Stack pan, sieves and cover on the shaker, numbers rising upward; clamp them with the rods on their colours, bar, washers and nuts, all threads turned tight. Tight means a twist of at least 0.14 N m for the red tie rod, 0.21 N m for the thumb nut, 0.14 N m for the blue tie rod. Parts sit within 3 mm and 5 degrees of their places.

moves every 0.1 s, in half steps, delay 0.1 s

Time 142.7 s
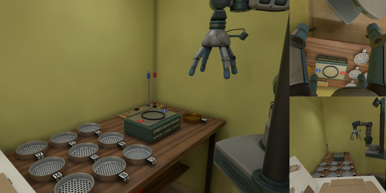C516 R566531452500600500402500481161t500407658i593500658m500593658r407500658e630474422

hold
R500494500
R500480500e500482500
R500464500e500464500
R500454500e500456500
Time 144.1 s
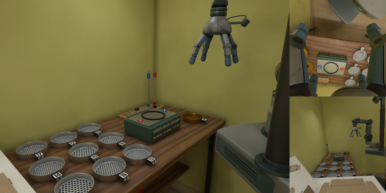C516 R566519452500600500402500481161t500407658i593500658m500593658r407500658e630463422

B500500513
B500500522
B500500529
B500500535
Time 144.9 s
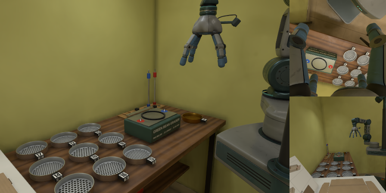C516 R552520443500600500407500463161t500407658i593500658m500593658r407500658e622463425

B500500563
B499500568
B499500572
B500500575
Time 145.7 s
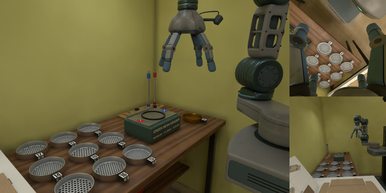C516 R528520411500600500432500427161t500407658i593500658m500593658r407500658e599463425

B499500582
B500500581
B500500580
B500500577
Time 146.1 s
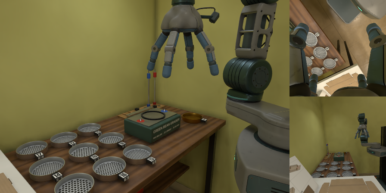C516 R521520389500600500453500412161t500407658i593500658m500593658r407500658e587463421

B499500574
B499500571
B500500567
B500500562
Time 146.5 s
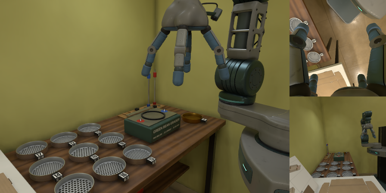C516 R520520369500600500474500404161t500407658i593500658m500593658r407500658e576463414

B499500557
B499500551
B500500545
R499500502 B500500538
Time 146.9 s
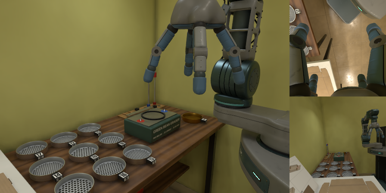C516 R522519354500600500491500400161t500407658i593500658m500593658r407500658e570463408

R499500502 B500500532
B500500525
B500500517
R499500502 B500500510
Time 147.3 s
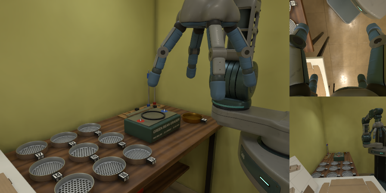C516 R524519346500600500500500400161t500407658i593500658m500593658r407500658e566463403

B501500502
B505500492
B511500480
B518499468
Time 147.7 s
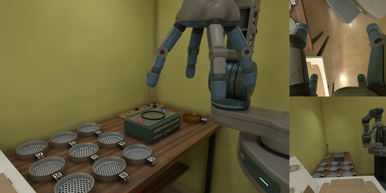C516 R523519346500600500500500400161t500407658i593500658m500593658r407500658e565463403

B525499457
R498502503 B531498448
B536498441
B540498435
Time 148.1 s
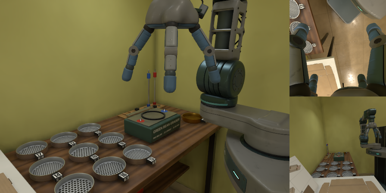C516 R508519360500600500485500401161t500407658i593500658m500593658r407500658e559463409

B543497430
B545497425
B546497425
B546497426
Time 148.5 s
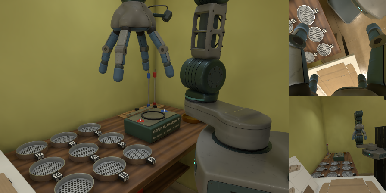C516 R488519385500600500464500407161t500407658i593500658m500593658r407500658e549463421

B545497427
B542497432
B538497439
B534498447
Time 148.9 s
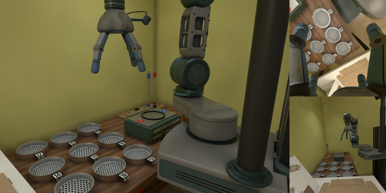C516 R474520414500600500444500417161t500407658i593500658m500593658r407500658e542463436

B528498456
B522499465
B515499475
R499498497 B508499487
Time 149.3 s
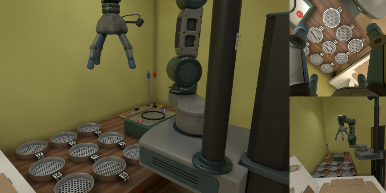C516 R469520432500600500434500425161t500407658i593500658m500593658r407500658e539463446

hold
hold
R501498498
hold
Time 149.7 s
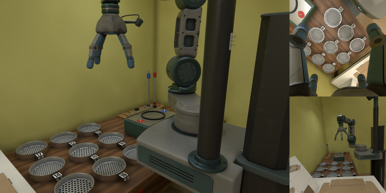C516 R468520433500600500433500426161t500407658i593500658m500593658r407500658e538463447

hold
R499500502 B500500500
R494504517500502500500
R484514547498508499500
R478524583497514501500
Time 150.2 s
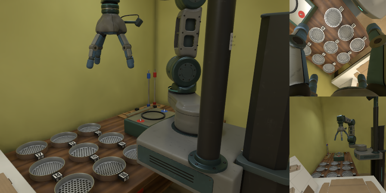C516 R468520435500600500432500426161t500407658i593500658m500593658r407500658e538463447

R477534625497520501500
R489544669497524501500
R517556710498528503500
R563568747500532504500
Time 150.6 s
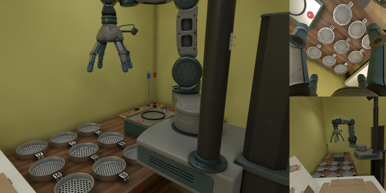C516 R464528460501600497423498436161t500407658i593500658m500593658r407500658e534463449

R620578765502534504500e517522573
R680586760505536503500
R734592735506536502500
R774592692507534500500
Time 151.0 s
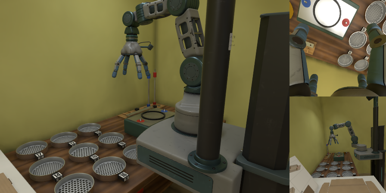C516 R487544514498600495410496456161t500407658i593500658m500593658r407500658e536468464

R788590639508530498500
R777580587508526495500
R738566543506522494500
R683550515504516493500
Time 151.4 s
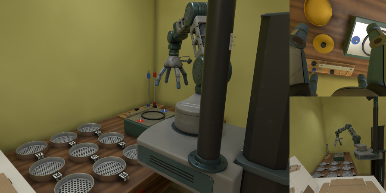C516 R545563546497600498403497477161t500407658i593500658m500593658r407500658e556476479

R618532502503510495500
R553514498
R512502500
hold
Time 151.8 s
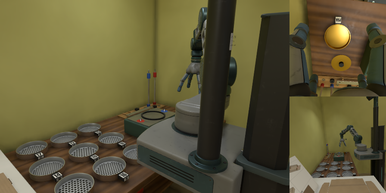C516 R572571548499600500401499485161t500407658i593500658m500593658r407500658e568479481

hold
R500518500t500502500i498500500m500498500r502500500
R498540499t500512500i488500500m500488500r512500500
R498564499
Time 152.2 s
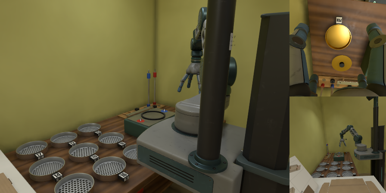C516 R572572548500600500401500485161t500407658i593500658m500593658r407500658e568479481

R498580499t500511500i489500500m500489500r511500500
R498586499t500503501i495500501m500495501r505500501
R498582499t500513502i481500503m500481503r520500503
R498564499t500503500i496500501m500496501r504500501
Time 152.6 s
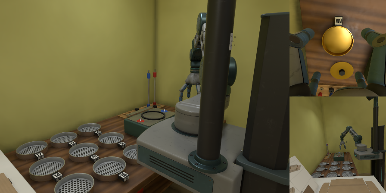C516 R572588548500600500401500485141t500420658i580500658m500580658r420500658e568485487

R498544499t500511500i483500501m500483501r517500501
R500522500t500499499i501500499m500501499r498500499
Rt500494499i508500498m500508498r492500498
hold
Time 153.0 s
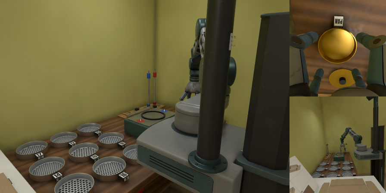C516 R572599548500600500401500485118t500430659i567500660m500567660r433500660e568489491

Rt500495499i508500498m500508498r492500498
R500504500
R500530500
R500556500
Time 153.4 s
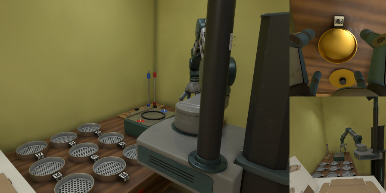C516 R572599548500600500401500485137t500422658i578500658m500578658r422500658e568489491

R498564499
R498556499
R500542500
R500530500
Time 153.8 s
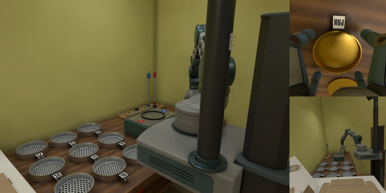C516 R572611547500600500401500485138t500422657i578500658m500578658r422500658e568496496

R500516500
hold
hold
Rt500505500i495500500m500495500r505500500
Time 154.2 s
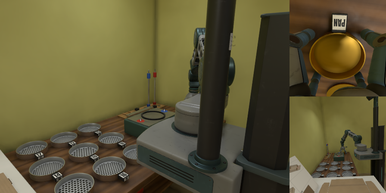C516 R572616548500600500401500485138t500422657i578500658m500578658r422500658e568498497

hold
Rt500505500i495500500m500495500r505500500
Rt500505500i495500500m500495500r505500500
Rt500505500i495500500m500495500r505500500
Rt500505500i495500500m500495500r505500500
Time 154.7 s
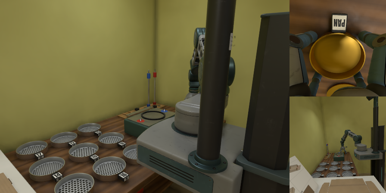C516 R572615548500600500401500485125t500429657i572500657m500572657r428500658e568498497

Rt500505500i495500500m500495500r505500500
R500500500498500499500t500499500i495500500m500495500r501500500
Rt500503500r505500500
Rt500510500i486500500m500485500r515500500
Rt500518499i476500499m500476499r525500499
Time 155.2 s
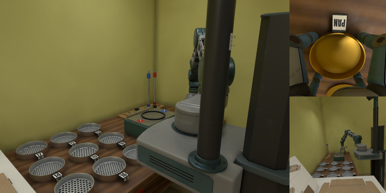C516 R572616548500600500401500485120t500430657i569500657m500569657r430500657e568499498

Rt500518500i473500499m500473499r527500499
R498494499
R497472498
R492446495500502500500
R475420484
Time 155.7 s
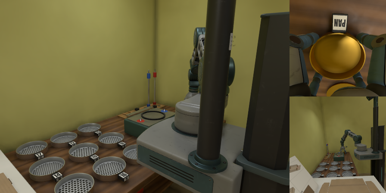C516 R571613547500600499401500485117t500432657i567500658m500568658r432500657e568497497

R453404473500502500500
R432406461e469432440
R417416452498502499500e464440437
R410432445
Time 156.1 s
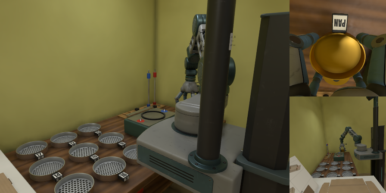C516 R562595542500600500401500486117t500432657i567500658m500568658r432500657e563483486

R402444442500502500500
R398454440
R395462438497502501500
R393472437497502501500
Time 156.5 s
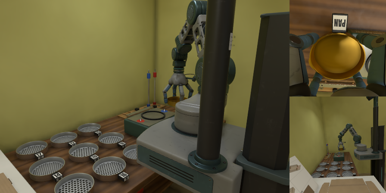C516 R542582530501600501401501488116t500432657i567500658m500568658r432500657e554473473

R392482435497502501500
R393494437499502502500
R402506442
R430518457
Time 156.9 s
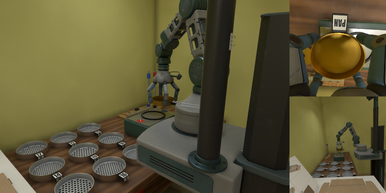C516 R520579516500600500400501490116t500432657i567500658m500568658r432500657e545468465

R460524474498502499500
R481518488
R493508496
R498502499
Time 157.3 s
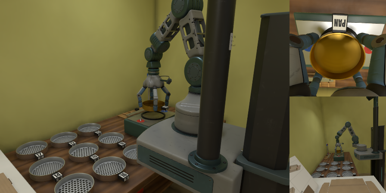C516 R509583509501600500400501491116t500432657i567500658m500568658r432500657e539468466

hold
hold
hold
R502504497
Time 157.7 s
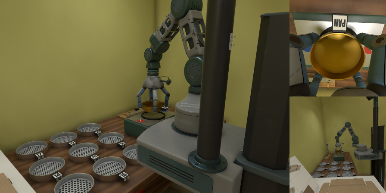C516 R509583509501600500400501491116t500432657i567500658m500568658r432500657e538469466

R502510494
R500522496
R499530497
R500530500
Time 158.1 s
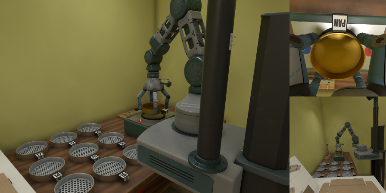C516 R509587508501600500400501491116t500432657i567500658m500568658r432500657e538469467

R500526500
R500520500
R501514498
hold
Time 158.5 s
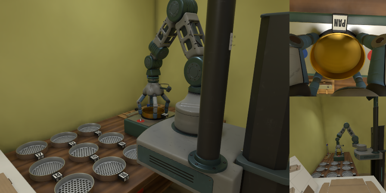C516 R509593508501600500400501491116t500432657i567500658m500568658r432500657e535471471

hold
R500502500t500513500i481500499m500480499r520500500
Rt500504500i494500500m500493500r507500500
Rt500499500i501500500m500501500r499500500
Rt500497500i503500500m500503500r497500500
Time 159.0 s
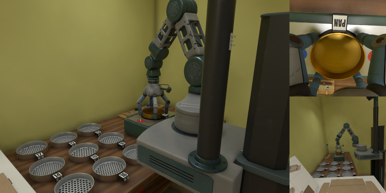C516 R509593508500600500400500491119t500431657i568500657m500569657r431500657e535472471

Rt500495500i505500500m500505500r495500500
Rt500489500i511500500m500511500r490500500
Rt500492500i509500500m500508500r492500500
Ri505500500r495500500
Rm500501500r499500500
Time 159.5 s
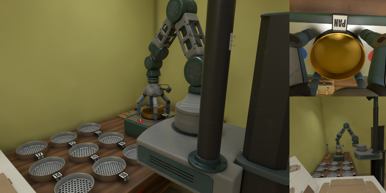C516 R509593508501600500400501491139t500421657i578500658m500578658r421500657e535472471

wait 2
R500474500
R494448498
R472436492
R446440484e501488469
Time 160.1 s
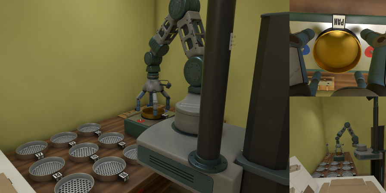C516 R508586508501600500400501491139t500421657i578500658m500578658r421500657e537470468

R414458478
R393478470
R380496466
R380506466
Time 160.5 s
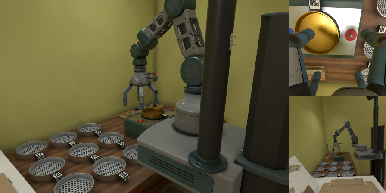C516 R489578502501600500400501491139t500421657i578500658m500578658r421500657e532468464

R383512468499502502500
R383516468
R383522468
R384524466502500501500
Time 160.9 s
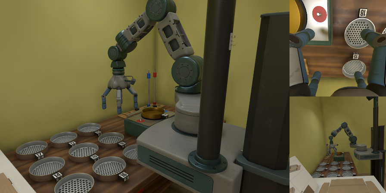C516 R463581495501600499400501492139t500421657i578500658m500578658r421500657e514472465

R384526466502502501500
R386530467
R386532467
R387534468
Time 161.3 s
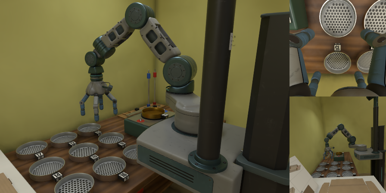C516 R438587487501600500400501494139t500421657i578500658m500578658r421500657e493479464

R387536468501502503500e414556490
R389540469e418562488
R392542472
R399544473
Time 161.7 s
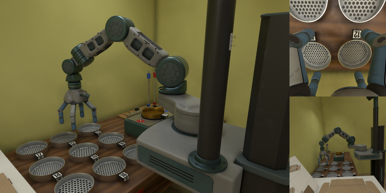C516 R414595480501600499400501495139t500421657i578500658m500578658r421500657e473490462

R424542478
R452534486
R479518496
hold
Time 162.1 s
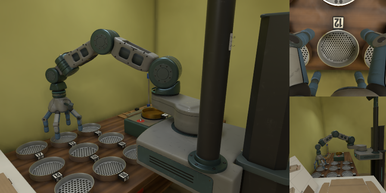C516 R399604476501600500400501494139t500421657i578500658m500578658r421500657e459502458

hold
hold
R499522502
R501542503
